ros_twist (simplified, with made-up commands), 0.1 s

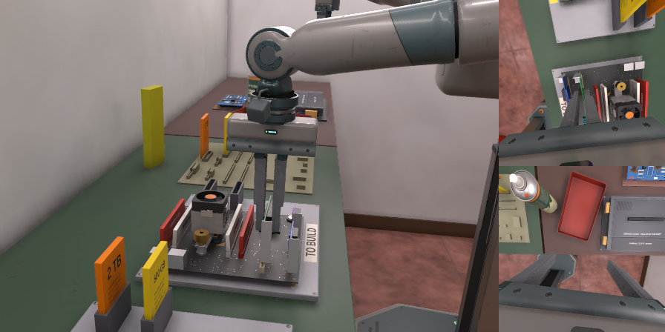R 475 -296 271, 0 0 -100, 0 -100 0, 128. L 412 680 85, 0 0 -100, 99 13 0, 12. Base. Camera 265 1342 411, 25 -91 -33, -96 -27 3

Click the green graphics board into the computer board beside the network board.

right_twist: {linear: {x: 0.000, y: 0.000, z: 0.000}, angular: {x: 0.00, y: 0.00, z: 0.00}}
right_gripper: {position: 0.128}
left_twist: {linear: {x: 0.000, y: 0.001, z: -0.023}, angular: {x: 0.00, y: 0.00, z: 0.00}}
left_gripper: {position: 0.000}
cmd_vel: {linear: {x: 0.000, y: 0.000}, angular: {z: 0.00}}
